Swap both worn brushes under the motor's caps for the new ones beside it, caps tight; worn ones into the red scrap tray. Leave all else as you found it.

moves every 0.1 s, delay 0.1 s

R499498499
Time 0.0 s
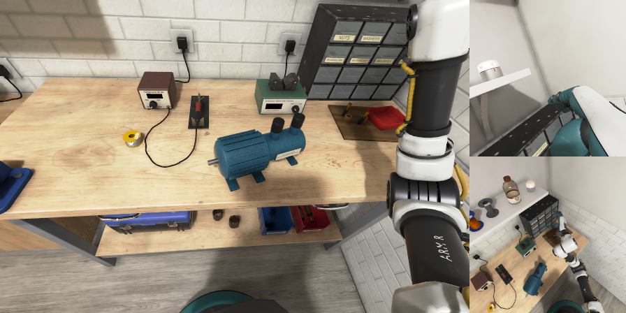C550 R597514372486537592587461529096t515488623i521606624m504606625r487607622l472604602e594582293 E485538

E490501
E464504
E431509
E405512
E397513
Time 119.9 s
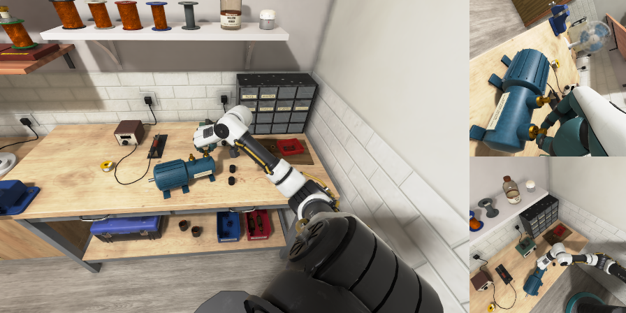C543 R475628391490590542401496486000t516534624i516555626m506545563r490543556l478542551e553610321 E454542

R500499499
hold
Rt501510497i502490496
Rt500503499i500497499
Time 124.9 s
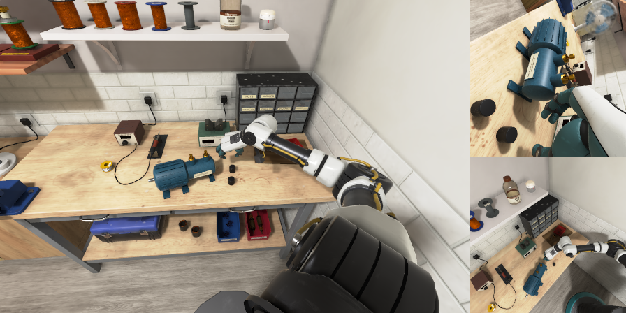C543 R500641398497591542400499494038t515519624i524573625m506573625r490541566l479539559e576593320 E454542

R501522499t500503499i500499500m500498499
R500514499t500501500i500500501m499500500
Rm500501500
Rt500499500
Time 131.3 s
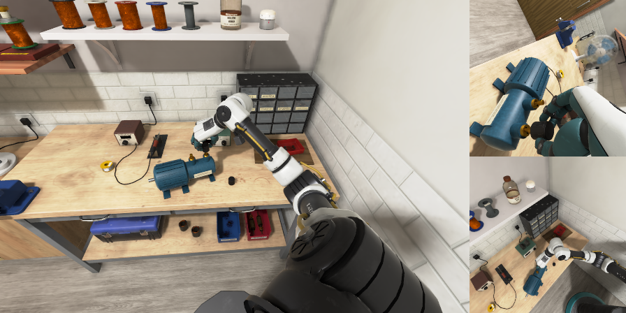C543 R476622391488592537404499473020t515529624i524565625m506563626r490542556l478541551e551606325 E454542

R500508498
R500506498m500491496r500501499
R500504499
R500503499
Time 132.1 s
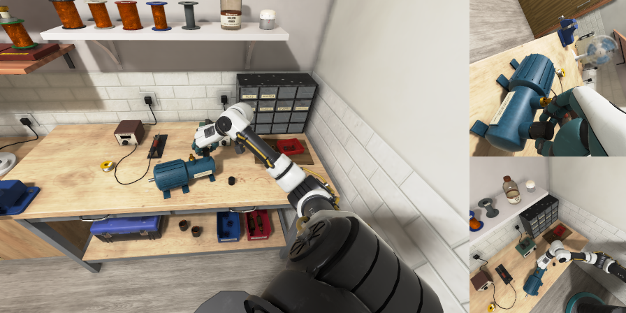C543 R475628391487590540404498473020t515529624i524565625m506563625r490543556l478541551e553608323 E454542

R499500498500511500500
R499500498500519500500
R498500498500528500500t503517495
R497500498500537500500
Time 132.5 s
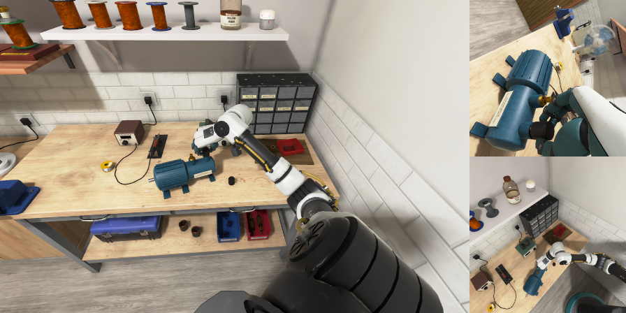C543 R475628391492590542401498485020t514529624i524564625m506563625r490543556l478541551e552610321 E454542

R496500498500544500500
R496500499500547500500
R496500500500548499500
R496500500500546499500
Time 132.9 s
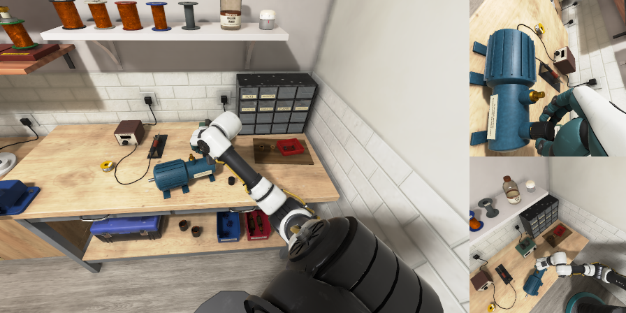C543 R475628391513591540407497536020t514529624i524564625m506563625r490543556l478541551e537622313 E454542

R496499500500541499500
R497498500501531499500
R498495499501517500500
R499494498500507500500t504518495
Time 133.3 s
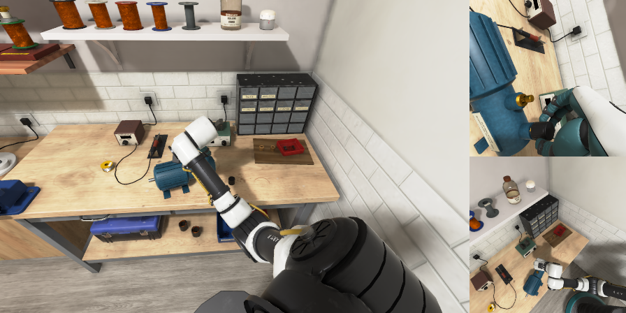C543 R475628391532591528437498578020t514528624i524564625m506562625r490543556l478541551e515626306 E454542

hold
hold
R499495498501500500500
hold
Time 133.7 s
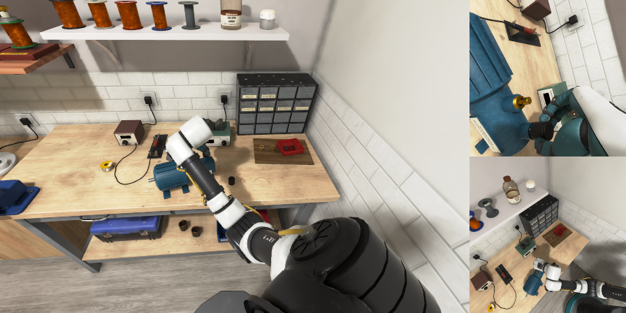C543 R475628391533591526442498581020t516528624i524564625m506563625r490543556l478541551e512625305 E454542

Rt502515496i499493498m500493497
R499496498t501506499i499497500m500497499
R499498498t500499500i500501500m500501500
Rt500497500i500503500m500503500
R498498498t500496500i500505500m500505500
R494498496499500499500t500494500i500507500m500509499r500499502l501498502
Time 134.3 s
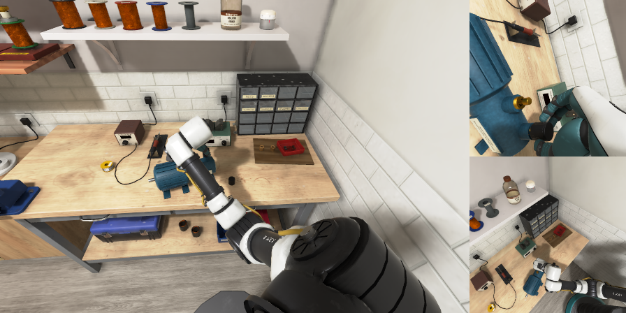C543 R475628391533591526442498581026t515526625i524567625m506565626r490543556l478541551e512625305 E454542

R489498494498500499500t500496500i500504500m500507500r500498506l500498505
R490499488i500502500m500503500r500499504l500498505
R497499484r500497504
R516498496r500498504l501500502
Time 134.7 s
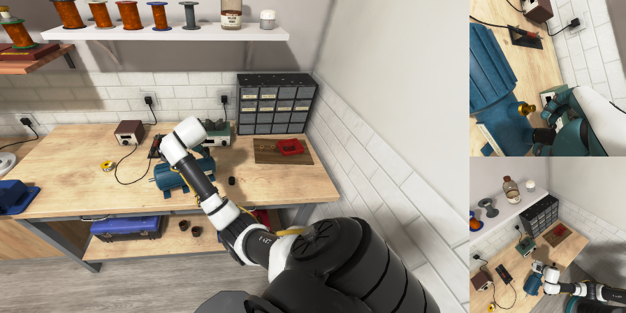C543 R472627388534591525442500581036t515521624i524572625m506573626r490541561l478539556e509625304 E454542

R533498516l501500502
R526498526
R504499522r500501502l500500502
R477498503
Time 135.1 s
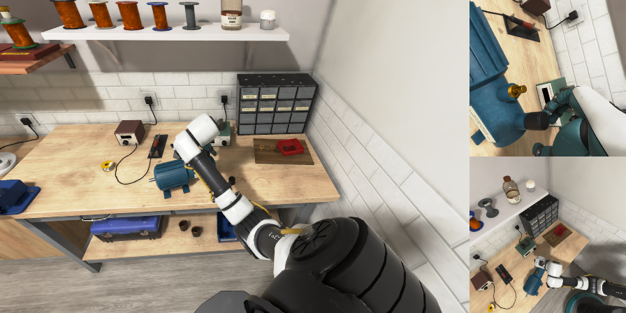C543 R480628393534591524442500581037t515521624i524573626m506573626r490539564l479539558e517625308 E454542

R466497485
R476497473
R495497474t502504500
R522499493
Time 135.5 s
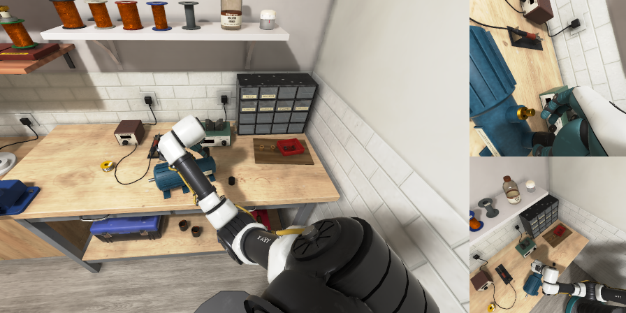C543 R471627389534591525442500581037t515520625i524572625m506572626r490540566l478539559e508624304 E454542

R537499515
R527498526
R503499522
R477498503
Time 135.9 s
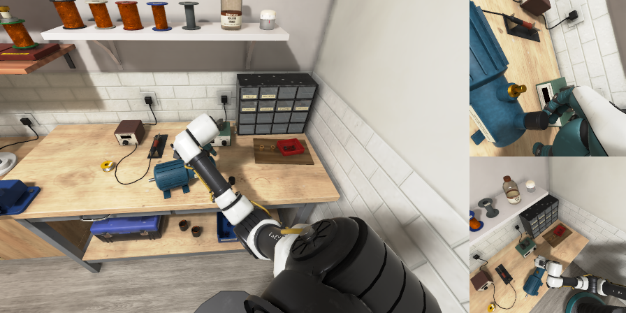C543 R480628393534591525442500581036t515522625i524573626m506573626r490540566l478539559e517625308 E454542

R466497484
R476497472
R494497474
R521499493
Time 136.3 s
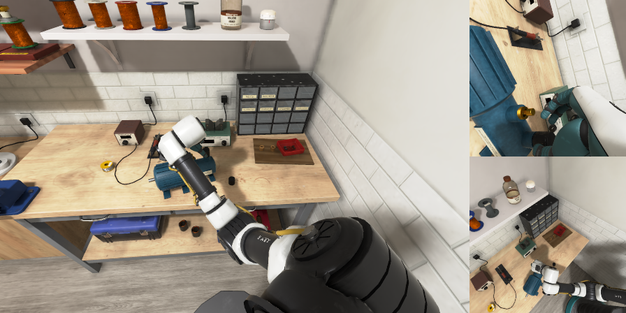C543 R471627389534591525442500581037t515521625i524572625m506572626r490540566l478539559e508624304 E454542

R537499516
R527498526
R503499521
R477498502
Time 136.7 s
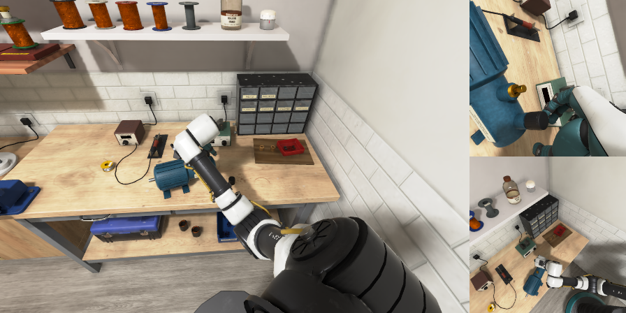C543 R480628393534591525442500581036t515521625i524573626m506573626r490540566l478539559e517625308 E454542

R466497484
R476497473
R494497474t502503499
R521499493
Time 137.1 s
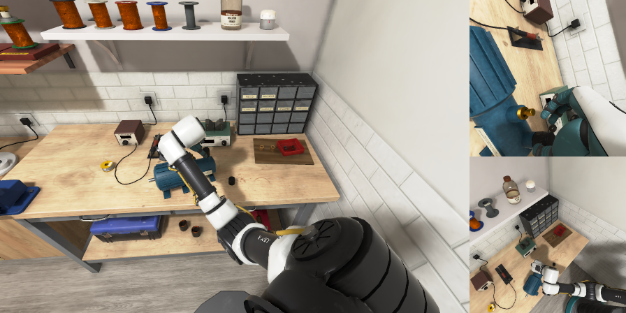C543 R471627389534591525442500581037t515521625i524572625m506572626r490540566l478539559e508624304 E454542

R537499516
R527498527
R503499521
R477498502
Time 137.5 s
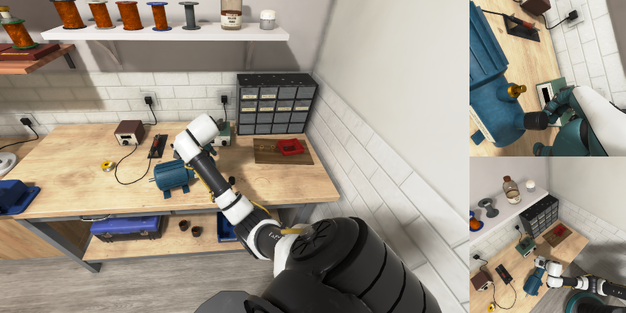C543 R480628393534591525442500581036t515522624i524573626m506573626r490540566l478539559e517625308 E454542

R466497484
R476497473
R495497474
R522499493
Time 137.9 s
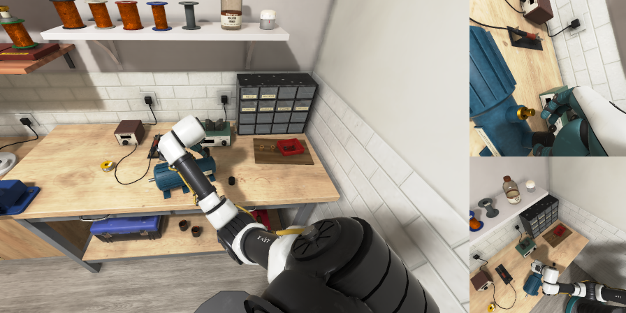C543 R471627389534591525442500581037t515521624i524572625m506572626r490540566l478539559e508624305 E454542

R537499515
R527498526
R503499521
R477498503
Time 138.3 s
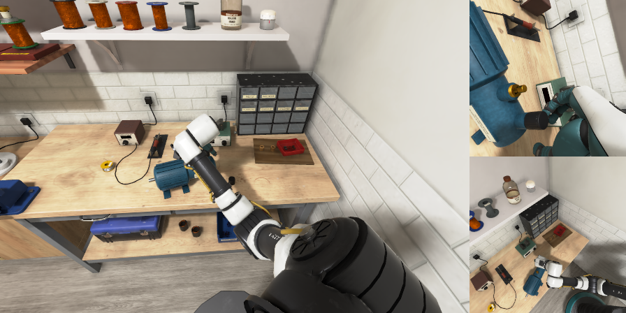C543 R480628393534591525442500581037t515521624i524573626m506573626r490540566l478539559e517625307 E454542

R466497484
R475497473
R494497474t502503500
R522499493
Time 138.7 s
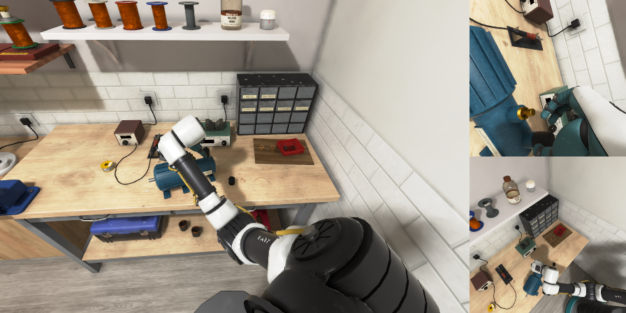C543 R471627389534591525442500581037t515521624i524572625m506572626r490540566l478539559e508624304 E454542

R538499516
R527498526
R503499522
R477498502
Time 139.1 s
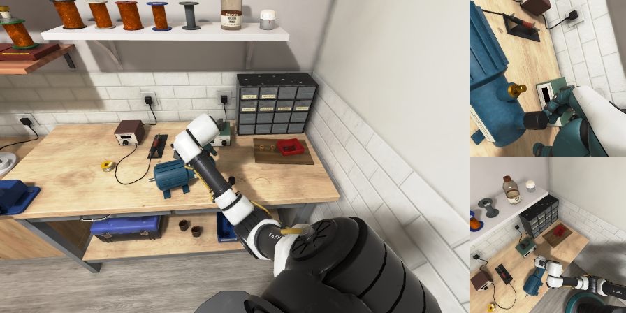C543 R480628393534591525442500581036t515521624i524573626m506573626r490540566l478539559e517625308 E454542

R466497484
R476497473
R494497474
R522499493
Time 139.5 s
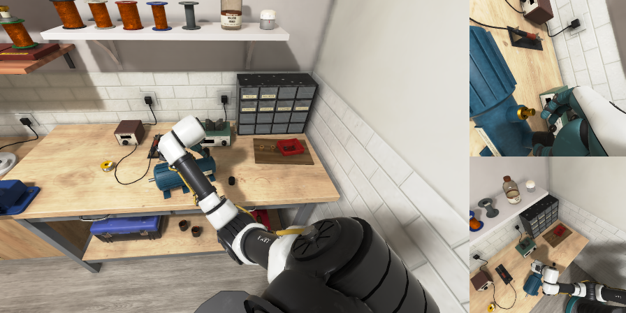C543 R471627389534591525442500581037t515521624i524572625m506572626r490540566l478539559e508624304 E454542

R537499515
R527498527
R504499522m500497499
R478498503
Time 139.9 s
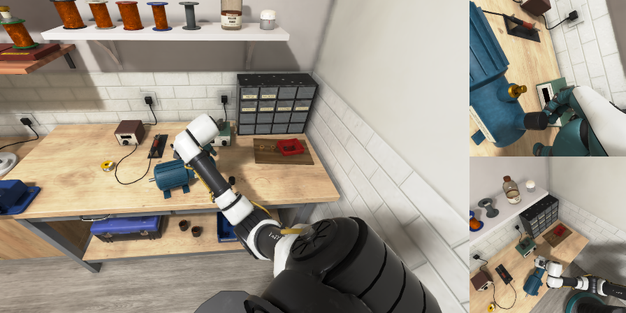C543 R480628393534591525442500581037t515521624i524573626m506573626r490540566l478539559e517625308 E454542

R466497484
R475497473
R494497473
R521499493
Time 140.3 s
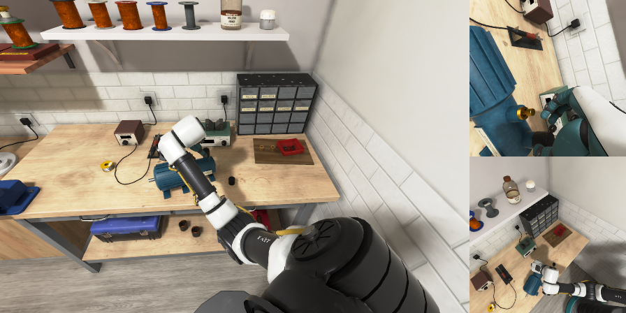C543 R471627389534591525442500581037t514521624i524572625m506572625r490540566l478539559e508624304 E454542

R538499515
R527498526
R504499521
R477498503
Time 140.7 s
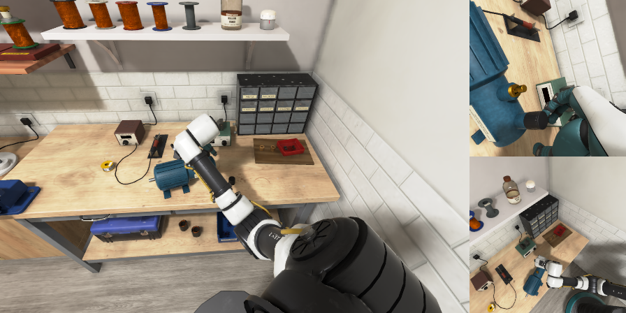C543 R480628393534591525442500581037t515521624i524573626m506572625r490540566l478539559e517625308 E454542

R466498486
R481497483
R503497491
R515498499
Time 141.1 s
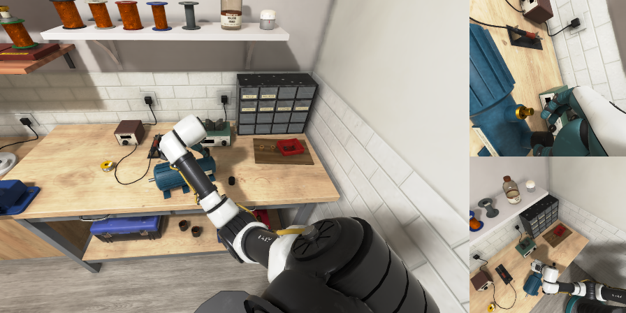C543 R472627391534591525442500581037t514520624i524572625m506572625r490540566l478539559e508624305 E454542

R511499501
hold
hold
hold
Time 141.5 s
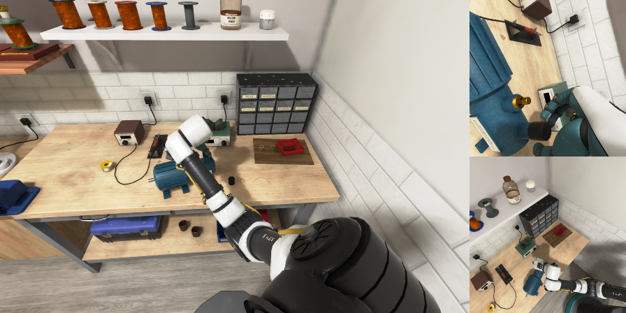C543 R475627391534591525442500581036t515521624i524572625m506572625r490540566l478539559e512625306 E454542

hold
hold
R502499498
hold
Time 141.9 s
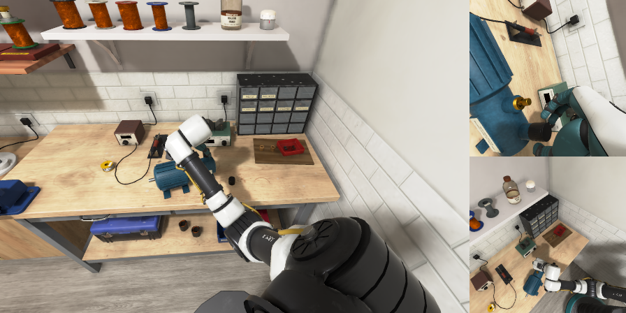C543 R475627391534591525442500581036t515521624i524572625m506572625r490540566l478539559e512625306 E454542

hold
hold
R499499499502500497500
R498500498505500493500
R497500497507500490500
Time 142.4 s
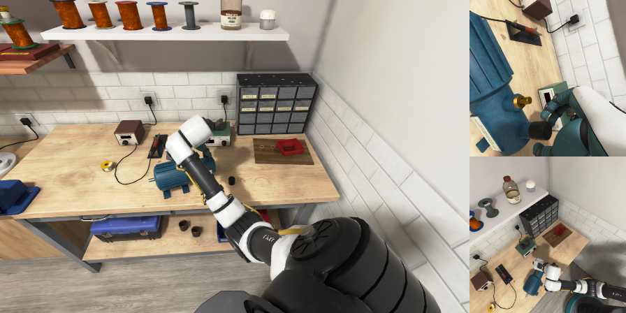C543 R475628391535590525442500581036t515521624i524572625m506572625r490540566l478539559e512625305 E454542

R497500496509500488500
R498501497508500488500
R498502498508500489500
R498501498506500492500
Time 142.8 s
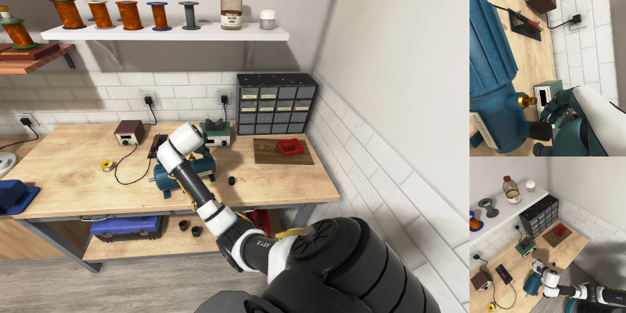C543 R475628391547582533442500581036t515521624i524572625m506572625r490540566l478539559e506626300 E454542

R499500498505499494500
R500499498503499496500
hold
hold
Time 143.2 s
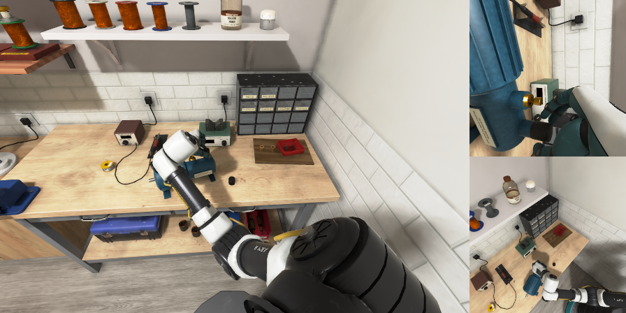C543 R475629391554575539441500581036t515521624i524572625m506572625r490540566l478539559e504627297 E454542

hold
R500499499t500505500i500495500m500495500
R500500499
R501500499t500504500i500494500m500495500
Rt500504500i500494500m500495500
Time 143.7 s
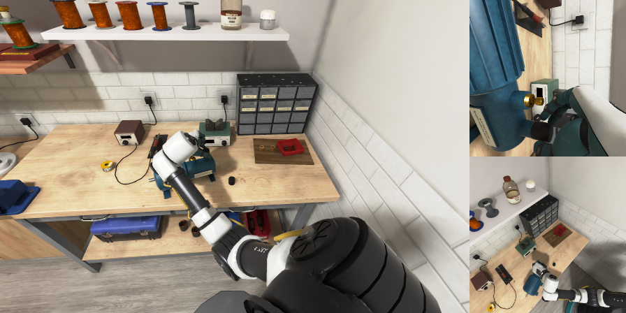C543 R475629391554574539441500581029t515525624i524568626m506568625r490540566l478539559e504628297 E454542

Rt500504500i500494500m500495500
Rt500499500i500499500m500499500
Rt501516495i498491497m500493497r500500499l501500499
Rt503533487i497483494m499485493r500500497l501500497
Rt505543478i496477490m499480489
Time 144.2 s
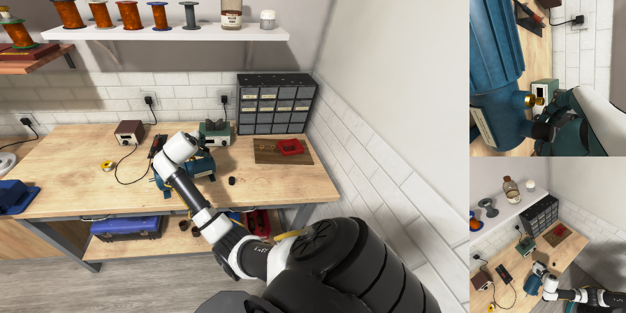C543 R475629391554574539441500581022t515527624i524564626m506565625r490540565l479539559e505628297 E454542

Rt505541479m499480490r500500497l501500497
Rt505541479i497476490m498479490r500500497
R500498499500501500500l501501498
R499498499501505500500r500500497l500500498
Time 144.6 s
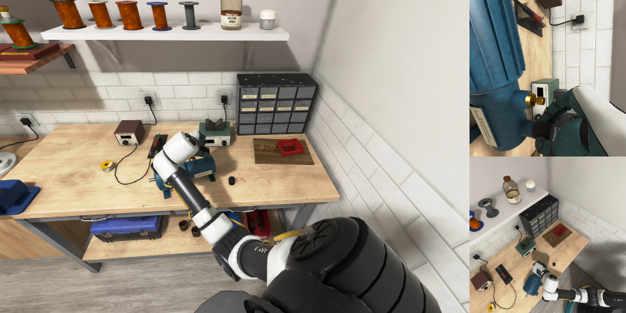C543 R475629391554575539441500581019t515530624i522564625m505564625r490540561l479539555e505628297 E454542

R500497500501510500500
R500497501501512500500t506541479r500501497l500500498
R500496501500513500500
R500497501500513500500
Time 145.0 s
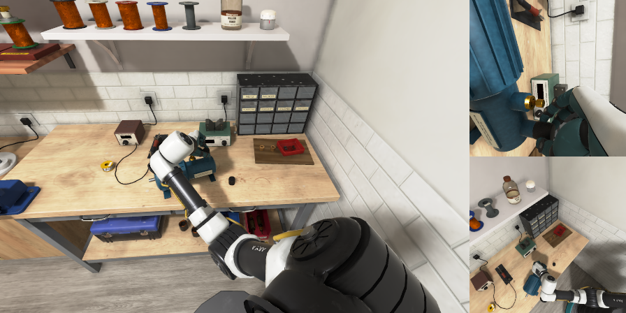C543 R475630391557575534449500586019t514530624i523564625m501562625r490540558l479539553e502626297 E454542

R500497501501513499500r499501499l500501499
R500497500501513499500
R500497501501513500500
R500497500501510500500r500502499l500501499
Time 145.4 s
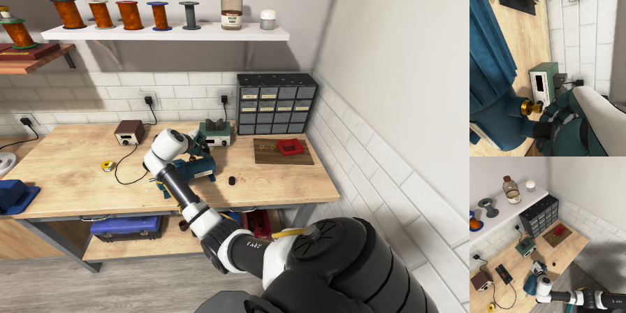C543 R475630391563574524464500593019t514529624i523563625m501562625r490541557l479540552e497623299 E454542

R500497500501507500500
R501497499500505500500
R501496500500505500500
R501497500500505499500
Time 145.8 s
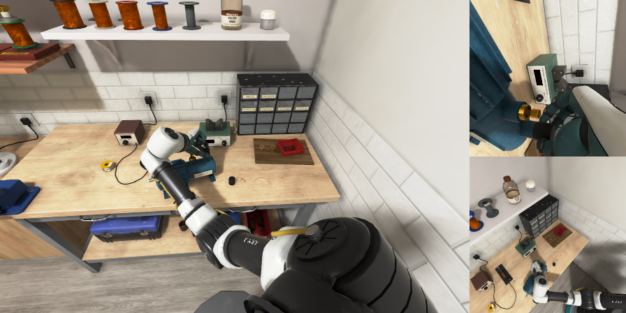C543 R475630391564575517474500597018t512529624i523563625m501562625r490543556l478541551e495621301 E454542

R500498498500500500500
hold
Rt507542478m504480489
hold
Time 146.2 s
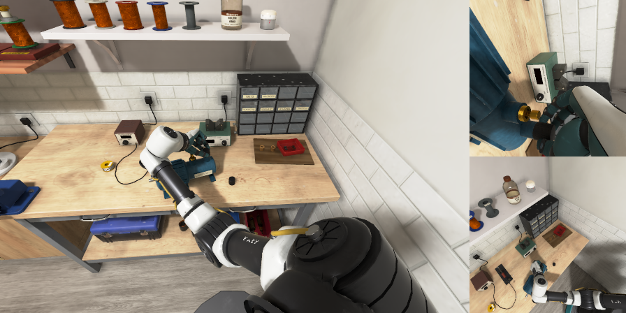C543 R475630391564575516475500597018t512529624i523563625m501562625r490543556l478541551e495621301 E454542

hold
R500497499500505500500
R500497500500509500500
R500497500500512499500
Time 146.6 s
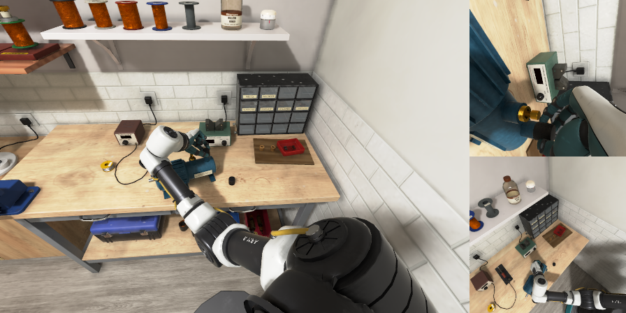C543 R474630391564575514478500598018t511529624i523562625m499562624r490543556l478541551e494620301 E454542

R500497500501512499500
hold
R500497499500504500500
hold
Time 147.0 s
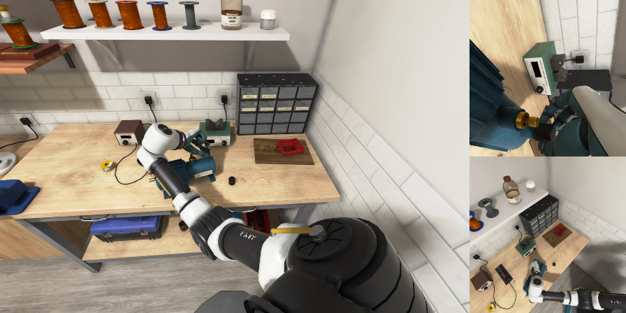C543 R475630391566575507490500599018t509529624i523561624m499561624r490543556l478541551e492617304 E454542

Rt510543478m505480489
hold
Rt504524492i498489496m500488495
Rt498501499i499500500m490497499
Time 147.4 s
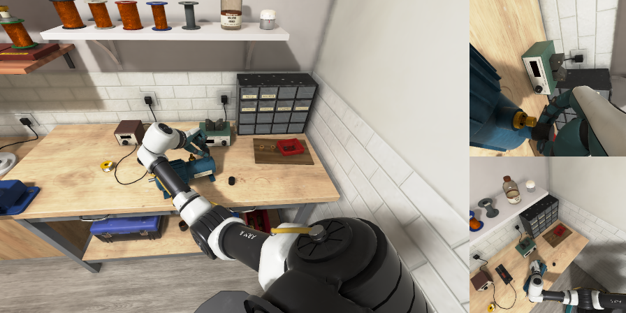C543 R475630391566575507490499600019t512528624i524561624m511562624r490543556l478541551e491617304 E454542

R499498497t498499500i499502500m490501500
Rt500497499i500504500m495503499
Rt502492499i500510500m498509500r500499502l500499501
Rt504493500i500511501m502511501r500500504l501498505
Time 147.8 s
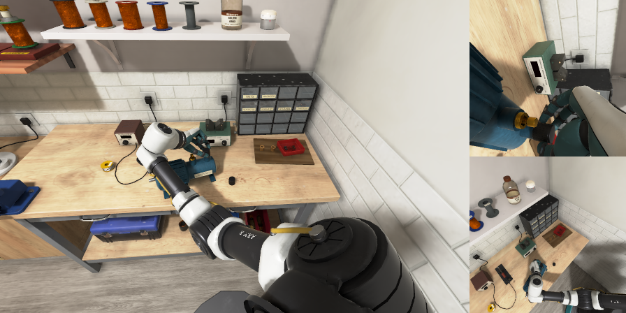C543 R475629391566575506490500600026t510525624i523565624m499565624r490543556l478541551e491616304 E454542

Rt504497501i500507501m505506501r500499503
Rt503501501i500501501m505501501r500498506
R500494498m504499500l500500502
R500485498500498500500r500499505l500500502
